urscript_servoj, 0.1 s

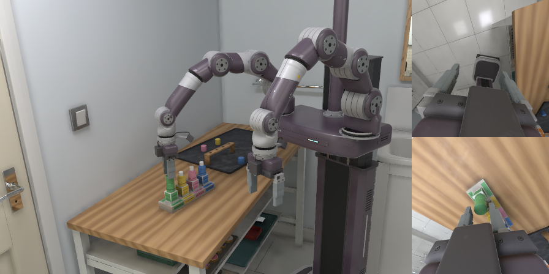R joints 11 46 27 62 0 44 0, 548 -281 147, 1 0 -100, -19 -98 0, 39. L joints -2 29 23 89 0 39 2, 482 172 212, 0 0 -100, 0 -100 0, 94. Torso joints 793. Base. Camera 1182 909 742, -53 -78 -32, -82 58 -5
servoj([0.1863, 0.8026, 0.4720, 1.0871, -0.0015, 0.7631, 0.0035]) # right
rq_move(149) # right
servoj([-0.0391, 0.5107, 0.3939, 1.5594, -0.0019, 0.6782, 0.0404]) # left
rq_move(0) # left
set_torso([0.793])
set_base([0.000, 0.000, 0.0000])

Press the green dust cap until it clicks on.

servoj([0.1877, 0.7931, 0.4663, 1.0895, -0.0014, 0.7774, 0.0020]) # right
servoj([-0.0392, 0.5116, 0.3936, 1.5583, -0.0019, 0.6787, 0.0406]) # left
